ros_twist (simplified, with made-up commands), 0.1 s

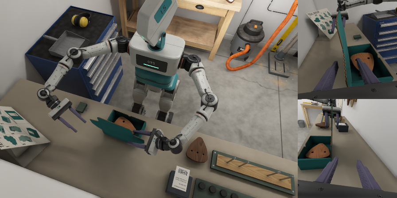R 634 -260 155, 24 85 -47, 96 -27 -1, 60. L 595 51 157, -3 -88 -47, -100 3 0, 60. Base. Camera 908 228 1151, -50 -15 -85, -33 94 3

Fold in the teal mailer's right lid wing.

right_twist: {linear: {x: 0.000, y: 0.000, z: 0.000}, angular: {x: -0.01, y: -0.02, z: 0.02}}
right_gripper: {position: 0.060}
left_twist: {linear: {x: 0.000, y: 0.000, z: 0.000}, angular: {x: 0.00, y: 0.00, z: 0.00}}
left_gripper: {position: 0.060}
cmd_vel: {linear: {x: 0.000, y: 0.000}, angular: {z: 0.00}}
